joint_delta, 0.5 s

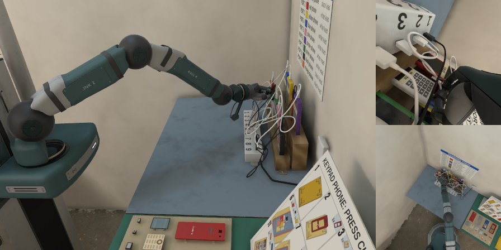R joints -35 63 70 -33 -82, 757 452 134, 97 -4 -22, 5 100 2, 0, tips 15 37 106, 18 58 109, 7 45 63. Torso joints 624. Base. Camera 611 -655 606, -17 87 -46, 99 13 -11

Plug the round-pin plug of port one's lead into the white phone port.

R501504499502498500t504515491i503485490m500500501 B500500500
